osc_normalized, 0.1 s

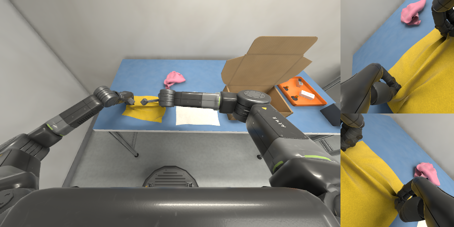R 502 47 815, 1 1 -100, 99 17 1, 0, tips 16 56 116, 17 64 126, 3 56 125, -12 53 122, -28 55 109. L 510 237 813, 1 0 -100, -97 22 -1, 0, tips 10 -61 118, 21 -42 123, 4 -67 124, -13 -51 122, -28 -54 109. Base. Head 0 54. Camera 83 2 1373, 55 0 -83, 0 -100 0

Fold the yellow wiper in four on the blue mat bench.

[0.002, 0.001, 0.013, 0.000, 0.000, 0.000, 1.00, 0.000, 0.000, 0.000, 0.000, 0.000, 0.000, 0.000, 0.000, 0.000, 0.000, 0.000, 0.000, 0.000, 0.000, 0.000, 0.000, -0.001, 0.012, 0.000, 0.000, 0.000, 1.00, 0.000, 0.000, 0.000, 0.000, 0.000, 0.000, 0.000, 0.000, 0.000, 0.000, 0.000, 0.000, 0.000, 0.000, 0.000, 0.000, 0.000, 0.000, 0.000, 0.000]
